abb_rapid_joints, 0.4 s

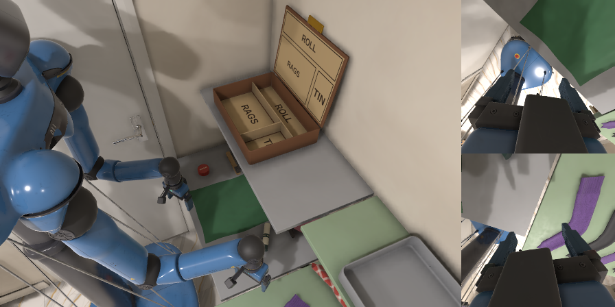R joints 17 6 106 0 -112 -50, 448 -325 136, 0 0 -100, 55 -84 0, 94. L joints -31 -14 120 0 -106 64, 308 81 101, 0 0 -100, 55 -84 0, 94. Torso joints 729. Base. Camera 303 -669 1196, 20 63 -75, 93 -36 -5
T_ROB_R: MoveAbsJ [16.5,6.2,105.5,0.0,-111.9,-49.6], vmax, fine, tool0;
T_ROB_R: g_MoveTo 94.0;
T_ROB_L: MoveAbsJ [-30.7,-13.9,119.9,-0.1,-106.1,64.0], vmax, fine, tool0;
T_ROB_L: g_MoveTo 94.0;
Set_torso [729.1];
Set_base [0.0,0.0,0.0];

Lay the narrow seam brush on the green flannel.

T_ROB_R: MoveAbsJ [16.5,6.5,106.6,0.0,-113.3,-49.7], vmax, fine, tool0;
T_ROB_L: MoveAbsJ [-30.7,-13.7,121.0,-0.1,-107.3,64.0], vmax, fine, tool0;
Set_torso [704.9];
Set_base [-0.1,-0.1,0.0];
